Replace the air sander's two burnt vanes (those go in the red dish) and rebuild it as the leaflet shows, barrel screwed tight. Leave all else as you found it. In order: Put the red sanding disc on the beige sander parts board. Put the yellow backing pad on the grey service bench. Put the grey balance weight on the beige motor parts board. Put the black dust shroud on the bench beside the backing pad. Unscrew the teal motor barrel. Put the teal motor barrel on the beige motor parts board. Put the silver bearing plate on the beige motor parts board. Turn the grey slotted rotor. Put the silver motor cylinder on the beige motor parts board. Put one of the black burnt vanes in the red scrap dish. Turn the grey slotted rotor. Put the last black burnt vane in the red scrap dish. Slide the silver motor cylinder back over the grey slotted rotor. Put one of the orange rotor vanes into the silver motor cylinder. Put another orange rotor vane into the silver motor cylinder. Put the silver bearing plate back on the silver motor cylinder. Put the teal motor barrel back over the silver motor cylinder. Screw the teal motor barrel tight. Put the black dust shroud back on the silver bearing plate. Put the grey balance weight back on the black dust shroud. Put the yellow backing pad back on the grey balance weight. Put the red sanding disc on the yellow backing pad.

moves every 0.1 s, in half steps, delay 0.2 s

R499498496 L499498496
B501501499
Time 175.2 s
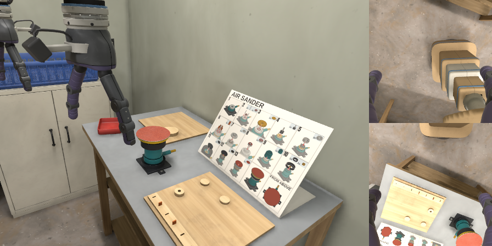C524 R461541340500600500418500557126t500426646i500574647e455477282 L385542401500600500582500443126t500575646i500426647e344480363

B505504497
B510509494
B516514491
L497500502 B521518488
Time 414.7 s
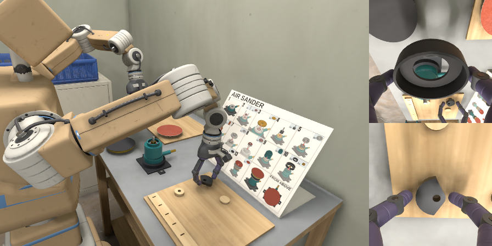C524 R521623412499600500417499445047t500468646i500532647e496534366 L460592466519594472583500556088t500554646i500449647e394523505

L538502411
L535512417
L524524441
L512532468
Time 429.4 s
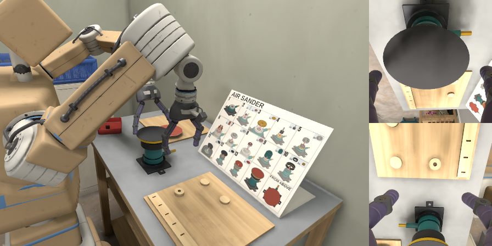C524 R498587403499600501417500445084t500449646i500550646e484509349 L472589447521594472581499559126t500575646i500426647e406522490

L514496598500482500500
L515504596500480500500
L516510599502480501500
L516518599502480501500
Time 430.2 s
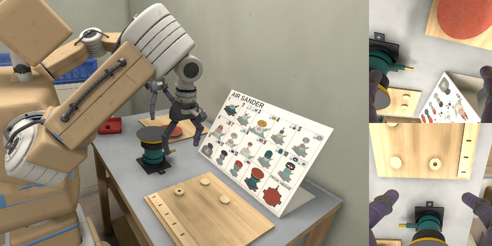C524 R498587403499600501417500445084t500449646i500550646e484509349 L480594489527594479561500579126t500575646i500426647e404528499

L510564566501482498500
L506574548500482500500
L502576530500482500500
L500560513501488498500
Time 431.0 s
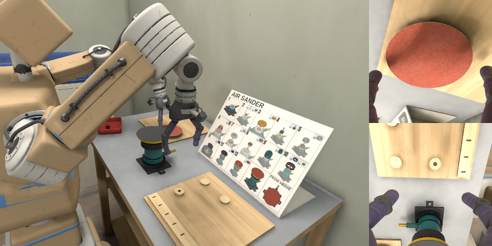C524 R498587403499600501417500445084t500449646i500550646e484509349 L483618506530594485544500590126t500575646i500426647e407543504

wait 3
L497496496
L496496495
hold
hold
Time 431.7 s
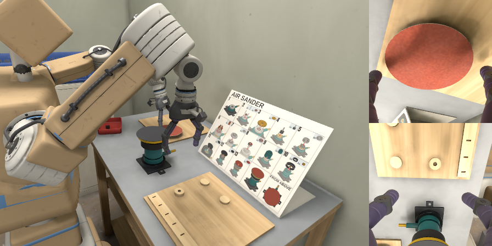C524 R498587403499600501417500445084t500449646i500550646e484509349 L483618506530594485544500590126t500575646i500426647e407543504

hold
L499508497
L499518497
L499522497
L498516499
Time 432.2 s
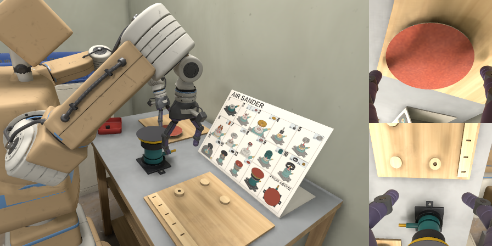C524 R498587403499600501417500445084t500449646i500550646e484509349 L483620505530594485544500590126t500575646i500426647e407544504

L496510498
hold
hold
hold
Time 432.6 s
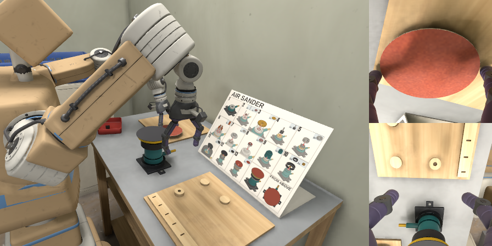C524 R498587403499600501417500445084t500449646i500550646e484509349 L483623505530594485544500590126t500575646i500426647e407546505

Lt500495500i500505500
hold
Lt500495500i500505500
Lt500496500i500504500
Lt500499501i500503501
Lt500497502i500507503
L496488498
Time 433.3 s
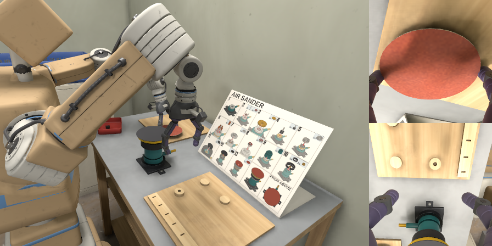C524 R498587403499600501416500445084t500449646i500550646e484509349 L483623505530594485544500590122t500569646i500431646e407546505

L496470498500502500500t500495501i500508502e503484495
L495446493500506500500i500507501e499464488
L493420483500514500500
L490410463500518500500t500495501
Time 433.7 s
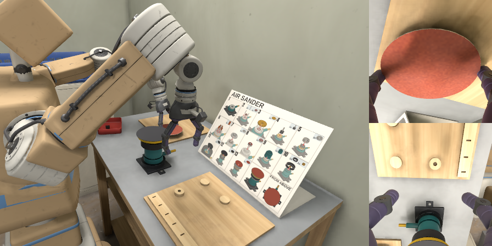C524 R498587403499600501417500445084t500449646i500550646e484509349 L483619505530594485545500589121t500570647i500432648e407541504

L487414443500518500500
L484422428500520500500
L478434416499520502500
L478450409499520502500
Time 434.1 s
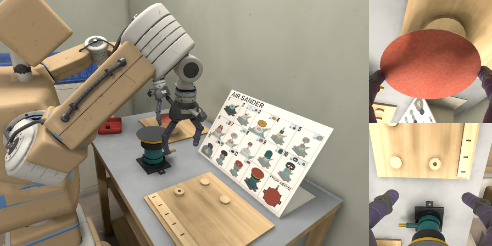C524 R498587403499600501417500445084t500449646i500550646e484509349 L482601496529594481556499583120t500569646i500432647e404530500

L477458402497520501500
L477468398498522499500
L476476395500522500500
L477484393499520502500
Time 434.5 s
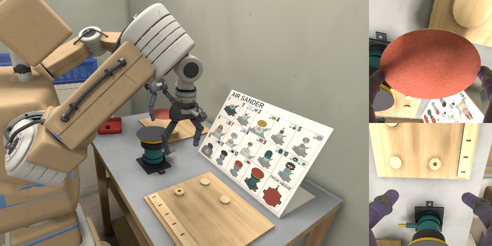C524 R498587403499600501417500445084t500449646i500550646e484509349 L478591476525594477568500574120t500569646i500432647e403523497

L477492393499520502500
L477502402497520501500
L478512412498518499500
L484520435498512499500
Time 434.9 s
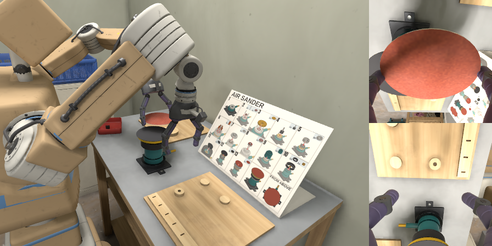C524 R498587403499600501417500445084t500449646i500550646e484509349 L473589454521594474578499562120t500569646i500432647e406521491

L492524469497508501500
L496522491
hold
hold
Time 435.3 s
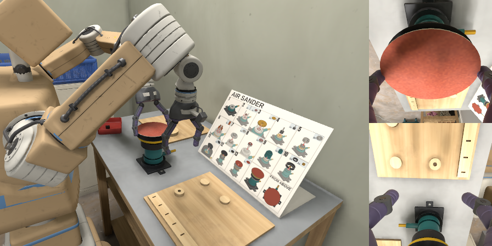C524 R498587403499600501417500445084t500449646i500550646e484509349 L471593442519594472583500556120t500569646i500432647e409524489

hold
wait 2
L496498503
hold
hold
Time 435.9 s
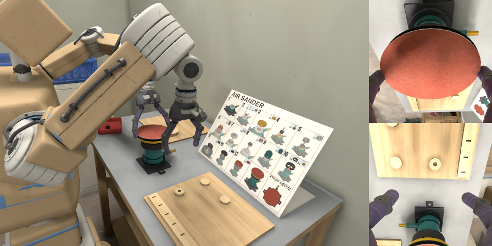C524 R498587403499600501416500445084t500449646i500550646e484509349 L471594442519594471583500555120t500569646i500432647e409524489

L497498501
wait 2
L498500499503500499500
L496502498
L496506498
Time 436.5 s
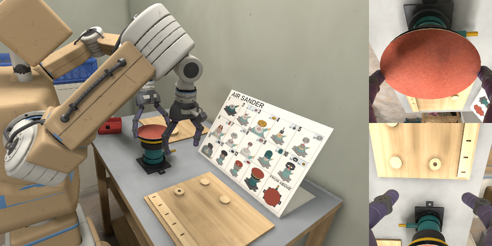C524 R498587403499600501417500445084t500449646i500550646e484509349 L471595443519594472583500555120t500569646i500432647e409524489

L497508501t500497501i500505501
L497504501t500499500i500502500
Lt500501500i500499500
Lt500503500i500497500
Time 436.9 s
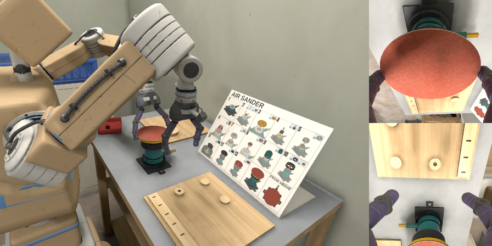C524 R498587403499600501417500445084t500449646i500550646e484509349 L471596442519594472583500556123t500570646i500431646e409525489

Lt500505500i500495500
hold
Lt500502500
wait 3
L497484501
R494498503 L495470502
R484496517 L488468510
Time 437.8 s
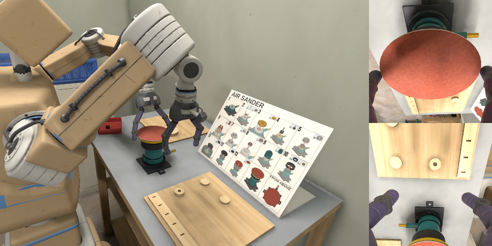C524 R498587403499600501417500445084t500449646i500550646e484509349 L471596442519594472583500555126t500575646i500426646e409525489

R475496534 L479476523
R461496556e482494556 L461484545
R449494575 L445488566
R440494584 L434490578e437494569
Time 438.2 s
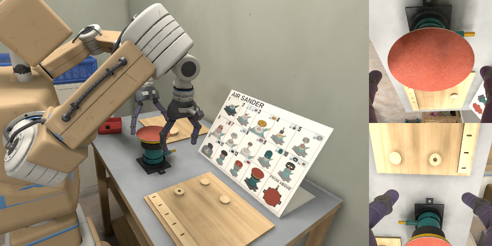C524 R495587408499600501416500445084t500449646i500550646e482508355 L468590446519594472583499555126t500575646i500426646e404522493

R439496586500500500500 L430494581
R440498584 L431494579
R444502581 L432496577
R447510576 L436498575
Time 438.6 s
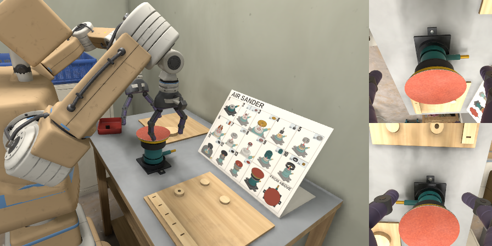C524 R481586428499600500416499445084t500449646i500550646e474509373 L453589465520594472583499556126t500575646i500426646e389522508

R455518564 L441498569
R472524540 L455498551
R487528516 L470496532
R497526501 L486496513
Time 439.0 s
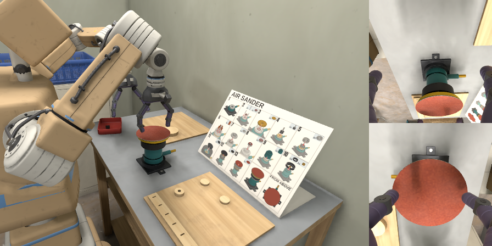C524 R472589442499600499417499445084t500449646i500550646e466513386 L442589478520594472583499556126t500575646i500426646e375524517

R500520496
R500518496501498498500 L499498497
R500524496
hold
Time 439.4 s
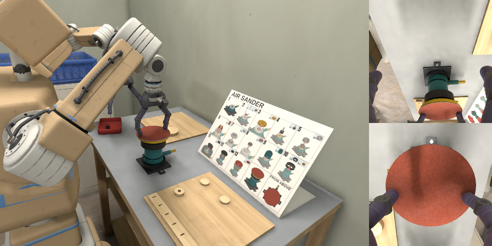C524 R471593443499600500417500445084t500449646i500550646e468515386 L439589481519594472583499555126t500575646i500426646e373524518

R500522496t500500501i500500502
hold
Ri500500503
hold
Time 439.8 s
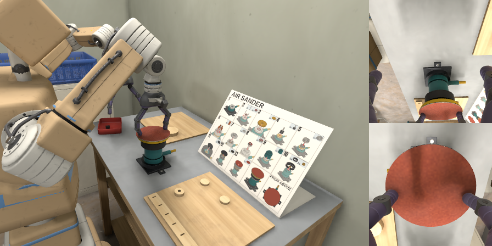C524 R471593443500600501417500445085t500449646i500550645e468515386 L439589481519594472583500555126t500575646i500426646e373524518

hold
Rt500500501i500501503
hold
L502496496
Rt500500501 L503496495
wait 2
